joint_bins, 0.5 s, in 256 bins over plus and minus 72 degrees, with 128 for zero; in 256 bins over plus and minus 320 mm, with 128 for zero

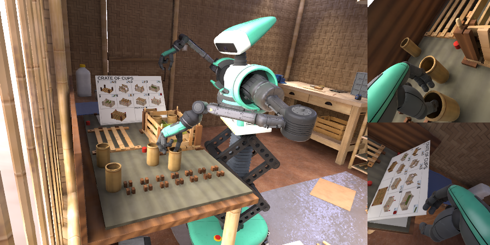R joints 100 102 -59 118 95 -85 18, 388 -423 334, 0 0 -100, 100 1 0, 24, tips 15 27 124, 24 67 125, 6 66 126, -10 40 66, -21 39 60. L joints -41 75 41 134 62 -55 24, 412 315 93, 2 0 -100, -97 23 -2, 24, tips 15 -27 125, 23 -67 125, 6 -66 125, -10 -40 66, -21 -39 59. Torso joints 241. Base. Camera 507 1180 512, -15 -93 -32, -99 14 8

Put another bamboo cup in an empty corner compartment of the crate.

128 128 128 128 128 128 128 63 128 128 128 128 128 128 128 128 128 128 128 128 128 128 128 128 128 128 128 128 128 128 22 128 124 128 127 131 127 127 130 128 128 128 128 128 128 128 128 128 128 128
